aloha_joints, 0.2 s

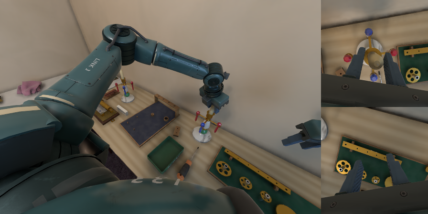R joints 105 54 -105 105 90 -72 -149, 504 -239 240, 24 9 -97, 34 -94 0, 44. L joints 108 22 -115 91 90 -52 -140, 560 38 223, 37 -21 -91, -51 -86 -1, 34. Torso joints 441. Base. Head 32 42. Camera 100 45 576, 63 40 -67, 54 -84 0
[1.877, 0.380, -2.006, 1.581, 1.567, -0.913, -2.439, 0.31, 1.834, 0.945, -1.832, 1.824, 1.575, -1.263, -2.609, 0.40, 0.441, 0.000, 0.000, 0.000, 0.565, 0.733]

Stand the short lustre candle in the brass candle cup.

[1.883, 0.386, -2.003, 1.588, 1.570, -0.918, -2.441, 0.31, 1.834, 0.945, -1.833, 1.824, 1.574, -1.262, -2.608, 0.40, 0.442, 0.000, 0.000, 0.000, 0.565, 0.733]
